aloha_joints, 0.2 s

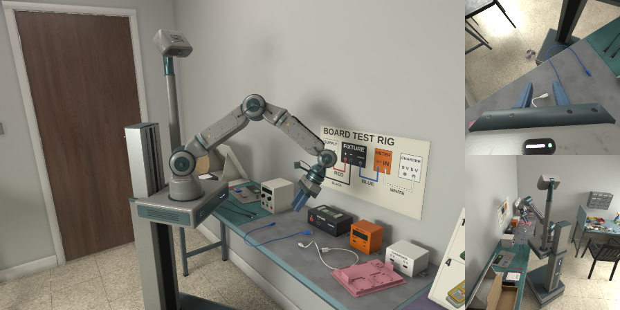R joints -25 51 -25 83 7 80 -28, 541 44 184, -48 -24 -84, -46 89 1, 40. Torso joints 598. Base. Camera 782 -1080 701, -40 88 -26, 91 40 -4
[-0.439, 0.885, -0.441, 1.452, 0.128, 1.398, -0.484, 0.36, 0.598, 0.000, 0.000, 0.000]

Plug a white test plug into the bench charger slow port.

[-0.440, 0.883, -0.441, 1.456, 0.127, 1.396, -0.483, 0.36, 0.598, 0.053, 0.000, 0.005]
